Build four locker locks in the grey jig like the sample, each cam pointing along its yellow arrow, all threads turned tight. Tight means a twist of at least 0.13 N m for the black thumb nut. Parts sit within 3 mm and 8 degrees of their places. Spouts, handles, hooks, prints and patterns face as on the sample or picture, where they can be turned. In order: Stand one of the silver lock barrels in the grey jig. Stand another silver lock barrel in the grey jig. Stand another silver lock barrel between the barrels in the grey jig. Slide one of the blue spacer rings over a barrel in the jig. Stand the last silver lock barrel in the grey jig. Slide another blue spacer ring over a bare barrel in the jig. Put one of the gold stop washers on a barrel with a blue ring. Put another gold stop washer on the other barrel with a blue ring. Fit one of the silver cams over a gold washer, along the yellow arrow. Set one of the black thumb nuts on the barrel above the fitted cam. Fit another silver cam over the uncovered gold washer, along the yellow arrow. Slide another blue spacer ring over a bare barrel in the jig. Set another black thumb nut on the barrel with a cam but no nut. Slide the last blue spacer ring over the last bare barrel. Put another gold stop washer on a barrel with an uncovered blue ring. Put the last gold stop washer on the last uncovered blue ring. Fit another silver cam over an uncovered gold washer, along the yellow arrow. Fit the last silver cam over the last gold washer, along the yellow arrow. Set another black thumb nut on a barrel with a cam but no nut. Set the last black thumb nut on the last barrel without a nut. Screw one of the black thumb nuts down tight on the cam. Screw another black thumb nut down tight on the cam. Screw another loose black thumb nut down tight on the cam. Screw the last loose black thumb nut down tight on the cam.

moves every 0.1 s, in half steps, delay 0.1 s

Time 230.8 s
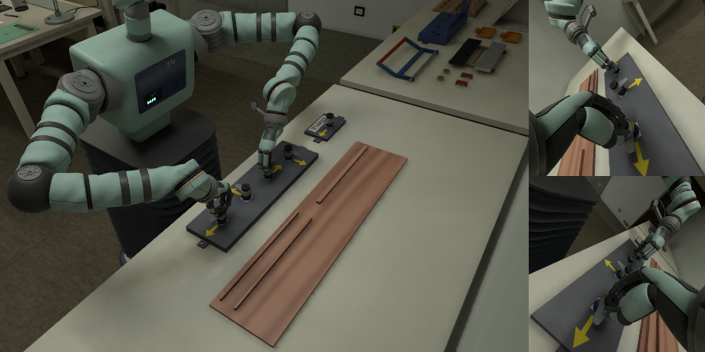C541 R460686435499600499569501572017t512525604i520555605m506554604e380625393 L491686479501600501546499589018t513475604i520445605m505444605e523621565

R496498505500594500500t502506499m499498500 L502498499498594501500t499499500i500501500
R497498506500596500500t502505499i500497499 L500498500499596503500
R499498505499600498500t501504499m500499500 L499498498500600500500t499499500i500500499
R500498504499606498500i500498499 L497498499500606500500
R502498503500610496500t502504499 L498498501500608500500t499500500m500501500
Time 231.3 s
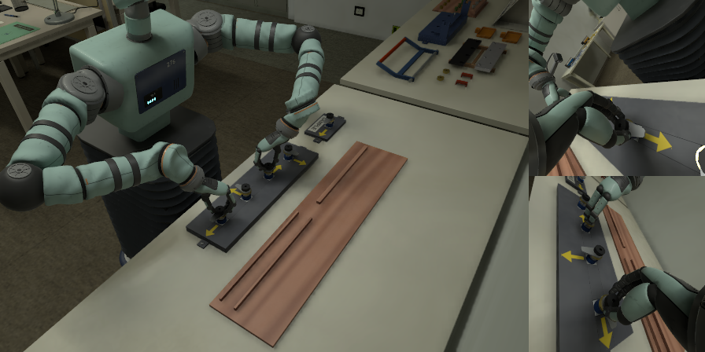C541 R460686435498600500599502487018t512524604i520555605m505555605e380627393 L491686478500600500599500515019t513476605i520445605m505445605e521629550

R502498503498608497500t501503500m500499500 L500498500499606498500i500500501
R500496504497588499500t500501500i500499500 L500498500501588497500i500500501
R500496504497562499500t500499500i500500501m500501500 L500496500501564497500t500500499m500499500
R500496504497536499500i500501500 L498496501501534497500t500501500i500499500
Rt500498500i500502500m500502500 L499498503501512497500t500502500i500498499m500498500
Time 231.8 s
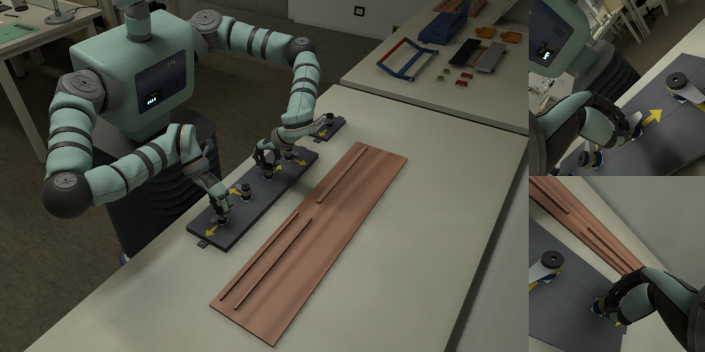C541 R460686435500600500567500426021t512522604i520556605m505556605e397633396 L492686478500600500585500447021t513477604i520444606m505444606e516628534

Rt500498500i500503500m500503500 Lt500503500i500497499m500497499
Rt500497500i500504500m500504500 Lt500504500i500496500m500496500
Rt501497500 Lt500504500i500498500
Rt501497500i500502500 Li500498500m500498500
R499496503500496500500 L498496501500496500500i500499500
